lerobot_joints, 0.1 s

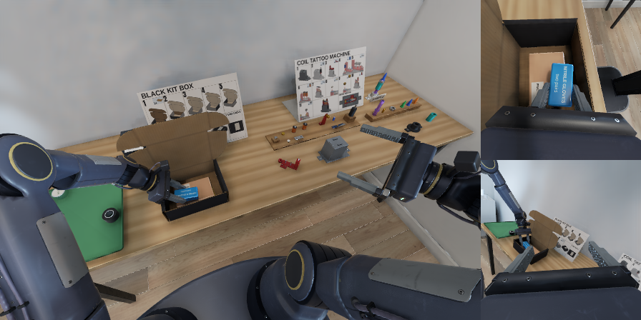R joints 26 -26 -50 122 52 92 33, 230 -364 403, 84 53 -12, 53 -75 40, 110. L joints -10 52 -11 95 36 45 56, 473 36 71, -11 -58 -81, -98 18 1, 44. Torso joints 539. Base. Camera 43 -28 746, 58 -22 -78, -36 -93 0
{"right_j1.pos": 26.0, "right_j2.pos": -25.8, "right_j3.pos": -50.0, "right_j4.pos": 122.3, "right_j5.pos": 51.7, "right_j6.pos": 92.0, "right_j7.pos": 32.9, "right_grip.pos": 100, "left_j1.pos": -10.4, "left_j2.pos": 51.7, "left_j3.pos": -10.9, "left_j4.pos": 95.2, "left_j5.pos": 35.5, "left_j6.pos": 45.3, "left_j7.pos": 56.2, "left_grip.pos": 40, "t1.pos": 538.6, "forward.pos": 0.0, "left.pos": 0.0, "turn_left.pos": 0.0}

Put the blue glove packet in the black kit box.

{"right_j1.pos": 25.9, "right_j2.pos": -25.8, "right_j3.pos": -50.0, "right_j4.pos": 122.3, "right_j5.pos": 51.7, "right_j6.pos": 92.0, "right_j7.pos": 32.9, "right_grip.pos": 100, "left_j1.pos": -8.9, "left_j2.pos": 54.4, "left_j3.pos": -10.1, "left_j4.pos": 94.5, "left_j5.pos": 36.1, "left_j6.pos": 43.6, "left_j7.pos": 54.3, "left_grip.pos": 31, "t1.pos": 538.7, "forward.pos": 0.1, "left.pos": 0.1, "turn_left.pos": 0.0}
